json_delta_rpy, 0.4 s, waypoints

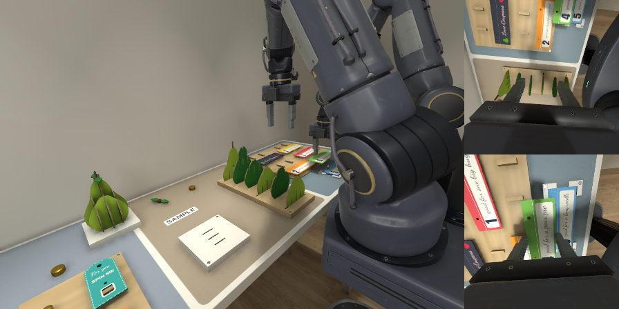R 349 -227 47, 0 0 -100, -100 0 0, 58. L 398 -11 206, 0 0 -100, -100 -1 0, 67. Base. Camera -4 543 343, 72 -61 -32, -66 -74 -8

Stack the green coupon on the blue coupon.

{"right": {"position": {"x": -47.2, "y": -16.8, "z": -6.0}, "rotation": {"roll": -0.2, "pitch": 0.0, "yaw": -0.1}, "grip": 0.44}, "left": {"position": {"x": 0.4, "y": -0.1, "z": -0.1}, "rotation": {"roll": 0.2, "pitch": 0.0, "yaw": 0.2}}, "base": {"forward": -0.1, "left": 0.5, "turn_left": 0.0}}
